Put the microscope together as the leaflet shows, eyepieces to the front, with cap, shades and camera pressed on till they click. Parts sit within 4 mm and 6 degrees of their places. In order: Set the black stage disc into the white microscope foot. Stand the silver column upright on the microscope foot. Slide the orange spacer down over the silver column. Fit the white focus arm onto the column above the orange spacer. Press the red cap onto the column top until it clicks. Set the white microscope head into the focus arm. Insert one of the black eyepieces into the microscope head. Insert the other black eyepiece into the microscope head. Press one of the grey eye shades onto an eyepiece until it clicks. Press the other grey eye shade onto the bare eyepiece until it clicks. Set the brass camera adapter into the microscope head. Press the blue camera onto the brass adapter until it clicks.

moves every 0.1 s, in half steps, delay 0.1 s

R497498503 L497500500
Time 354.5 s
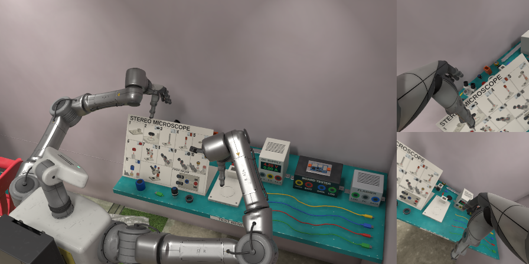C539 R507757513500600500547500588103t509490633i525612635m507613635r489613631e521742418 L440752610500600500453500412104t509510633i525388635m507387635r489387631e344737591

hold
Rr500489501
Rr499455493
Ri501500500r499437468
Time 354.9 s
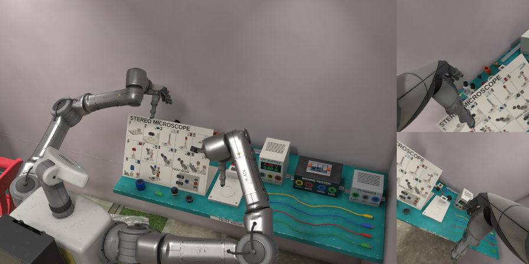C539 R507757513500600500547500588103t509490633i525612635m507613635r489606632e522742418 L440752610500600500453500412104t509510633i525388635m507387635r489387631e345737591

Rr500446443
Rr501474449
hold
Rr501500492
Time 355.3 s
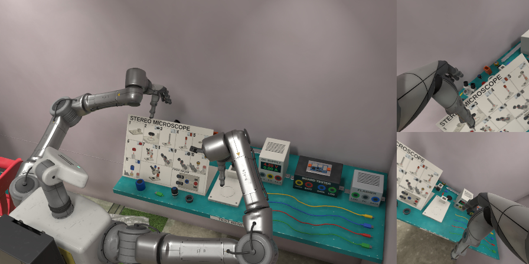C539 R507757513500600500547500588103t509490633i526612635m507613635r488543576e521742418 L440752610500600500453500412104t509510633i525388635m507387635r489387631e344737591

Rt500502501i500499500r500500497
R501502513500504500500t501506501i500496501m500496500
R507504534500512500500t501509501i500493501m500493500r500500499
R516508562500520500500t502510500i500491500m500490500
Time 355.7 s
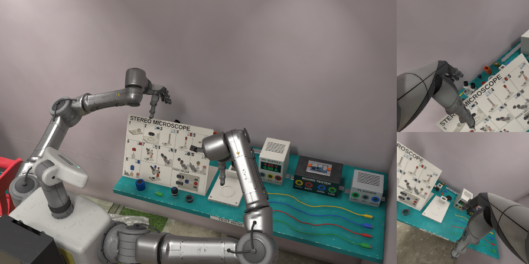C539 R508757515500600500549500587101t509493634i526610636m507611635r489543571e522742419 L440752609500600500453500412104t509510633i525388635m507387635r489387631e344737591

R520510584500526497500t501507500i500489500m500489500
R526512596500530497500i500491499m500490500
R526514599501532499500t500502499i500497500m500495500
R526518599501530499500i500498500m500497500
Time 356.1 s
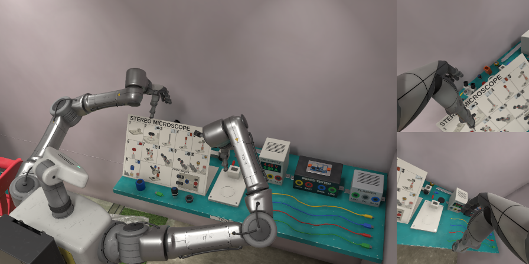C539 R513760533500600500566501575079t511502634i526596635m506598635r489543571e526747440 L440752610500600500453500412104t509510633i525388635m507387635r489387631e344737591

R526524599502528496500t501504500
R527528597502524496500
R526532596503520497500t500499500i500501500
R524536594503518497500t500508500i500495500m500494500r500501499
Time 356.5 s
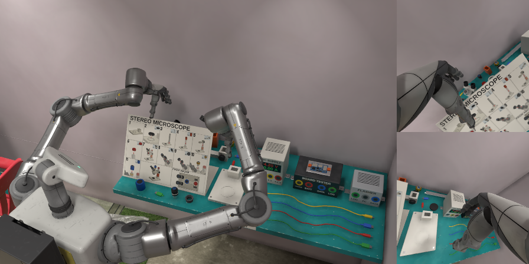C539 R519765555500600499579500561074t511506634i526596636m506596635r489543571e524749462 L440752610500600500453500412104t509510633i525388635m507387635r489387631e344737591

R526542593503516497500t500501500i500499500m500499500r500501500e480524576
R526544590501514499500t500508500i500497500m500496500r500500499
R526548587501512499500t500497500i500502500m500503500r500500501
R525546589503512497500
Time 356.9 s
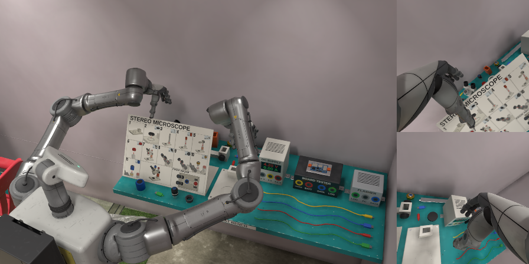C539 R525774575500600499586501552067t512510634i526594636m506593635r489544570e519753480 L440752610500600500453500412104t509510633i525388635m507387635r489387631e344737591

R525548589503512497500
R523556585503510497500
R522564577503510497500
R518578564503508497500
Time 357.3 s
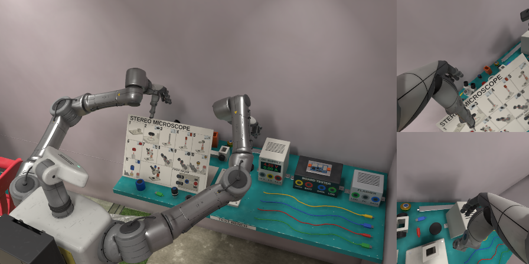C539 R531786594500600499590500544072t511507634i526595636m506596635r489544571e511755496 L440752610500600500453500412104t509510633i525388635m507387635r489387631e344737591

R513588550503506497500e470544538 Le509498498
R510596532503504497500e481556523
R505602514
R503600503
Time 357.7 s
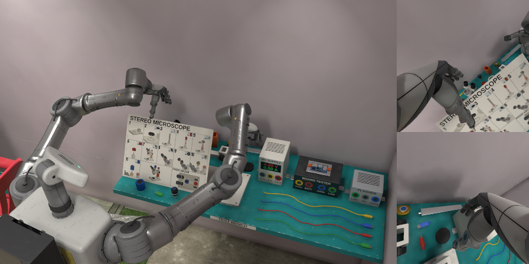C539 R534805603501600500591499541072t511506634i526595636m506596635r489544571e503763506 L440752610500600500453500412104t509510633i525388635m507387635r489387631e344737591

R499592499
R497574497
R499554499
R497534500
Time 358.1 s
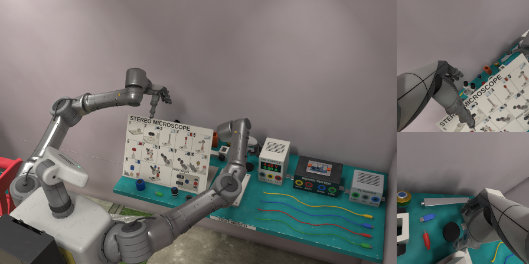C539 R534824603501600500591499541072t511506634i526595636m506596635r489544571e502773505 L440752610500600500453500412104t509510633i525388635m507387635r489387631e344737591

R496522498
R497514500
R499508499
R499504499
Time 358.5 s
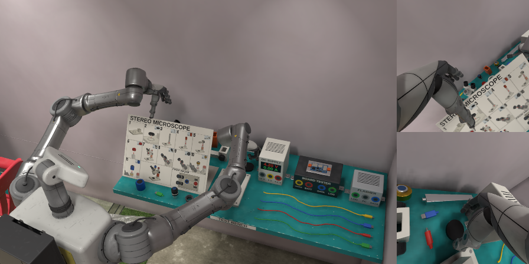C539 R534829603501600500591499541072t511506634i526595636m506596635r489544571e502775505 L440752610500600500453500412104t509510633i525388635m507387635r489387631e344737591

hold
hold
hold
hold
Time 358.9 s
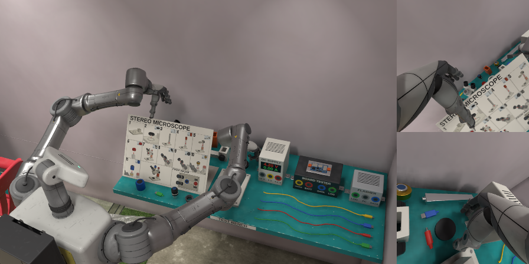C539 R534829603501600501591499541072t511506634i526595636m506596635r489544571e502776505 L440752610500600500453500412104t509510633i525388635m507387635r489387631e344737591

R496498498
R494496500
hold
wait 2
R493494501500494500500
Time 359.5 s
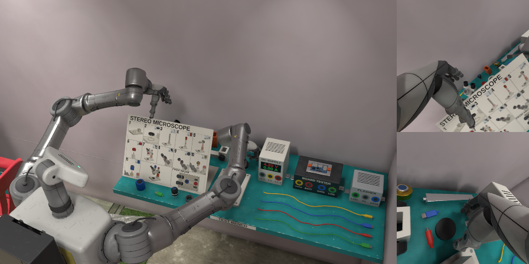C539 R533829603501600501591499541072t511506634i526595636m506596635r489544571e502776505 L440752610500600500453500412104t509510633i525388635m507387635r489387631e344737591

R487490507500486500500
R483486511500480500500
R478482515499474501500
R479484516499474501500
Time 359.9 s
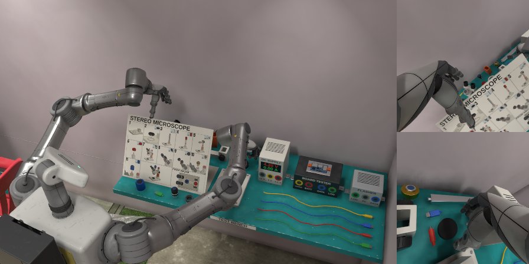C539 R532827605501600500587499549072t511506634i526595636m506596635r489544571e503775505 L440752610500600500453500412104t509510633i525388635m507387635r489387631e344737591

R482488513499478501500
R487498509500484500500
R490508504500490500500
R494514500
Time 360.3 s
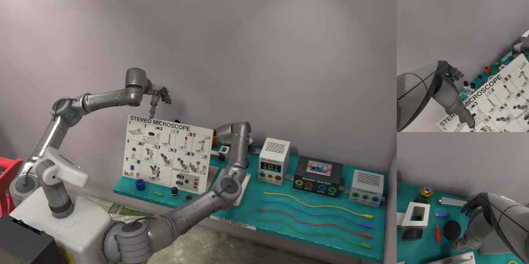C539 R528825608500600499578500563072t511506634i526595636m506596635r489544571e502775505 L440752610500600500453500412104t509510633i525388635m507387635r489387631e344737591

R497514500
R499512499
R499508499
hold
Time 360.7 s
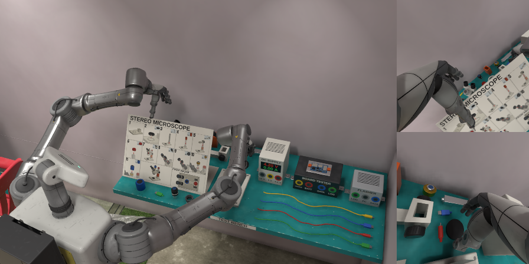C539 R528828608500600499577500564072t511506634i526595636m506596635r489544571e502776505 L440752610500600500453500412104t509510633i525388635m507387635r489387631e344737591

hold
hold
R497514500
R497530500
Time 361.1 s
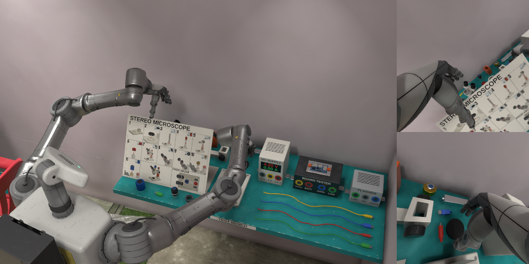C539 R528829608500600499577500564072t511506634i526595636m506596635r489544571e502777505 L440752610500600500453500412104t509510633i525388635m507387635r489387631e344737591

R497536500
R499532499e494526497
R497518497e497522494
R496506498e500508497
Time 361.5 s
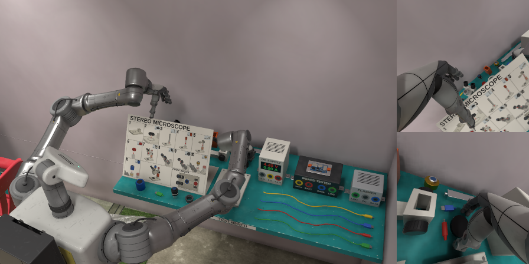C539 R528836608500600500577500564072t511506634i526595636m506596635r489544571e501780505 L440752610500600500453500412104t509510633i525388635m507387635r489387631e344737591

hold
Rt500503500i500498500m500497500
Rt500510500i500495500m500494500r500500497
Rt501517499i499492500m500491499
Rt501518499i499491500m500491499r500500497
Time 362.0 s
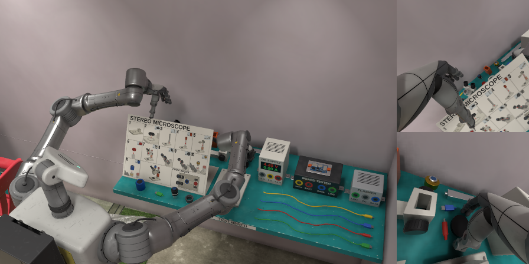C539 R528836608501600500577500564071t511507634i526595636m506595635r489544571e501781505 L440752610500600500453500412104t509510633i525388635m507387635r489387631e344737591

Rt501517498i499490499m500492499r500500497
R499504499t500514498i500488499m500490499r500500497
Rt500513498m500489499r500500497
R499504499500500500500t500514498i500491500m500489499r500501497
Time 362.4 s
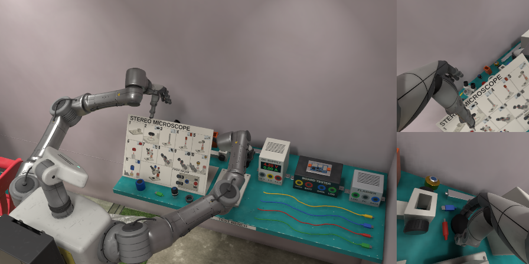C539 R528836608500600500577500564052t513519634i525587635m506588634r489544567e501781505 L440752610500600500453500412104t509510633i525388635m507387635r489387631e344737591

R499500499t500515498r500501497
R496480498t500515497r500501497
R496456498t501516497r500501497
R497436500t501517497
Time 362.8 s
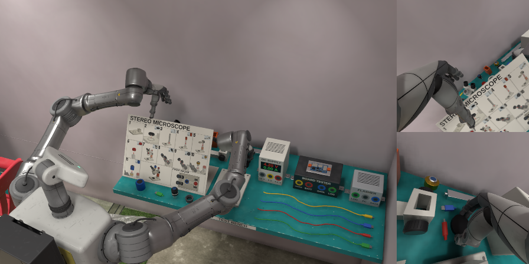C539 R528835608500600500577500564051t513518634i526585636m506586635r489545563e501780505 L440752610500600500453500412104t509510633i525388635m507387635r489387631e344737591

R496426498t501517497r500501498
R496412498t501516497r500501499
R495400494500496500500t501516497
R488400478500486500500t501516497i499493499
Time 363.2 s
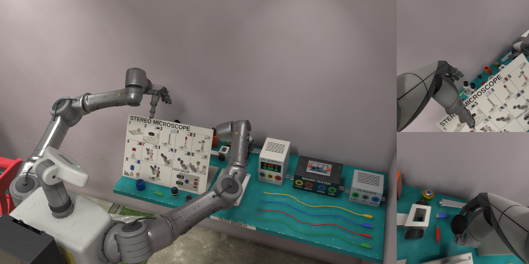C539 R527819608500600500577500564051t513518634i526585636m506586635r489546560e503773505 L440752610500600500453500412104t509510633i525388635m507387635r489387631e344737591

R480408461500478500500t501516497e536480456
R474434445500470500500t501516498e544498438
R470464435499466501500t501516498
R466496425499464501500t501517497
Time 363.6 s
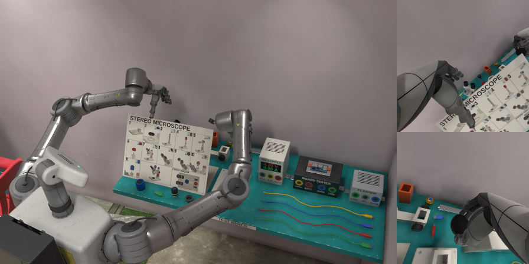C539 R524801600501600501566499575051t513518634i525585636m506586635r489547560e510767496 L440752610500600500453500412104t509510633i525388635m507387635r489387631e344737591

R461520416499464501500t501517497
R460542415499468501500t501517497
R458556416499472501500t501517497
R460564420499474501500t501517497e521546413
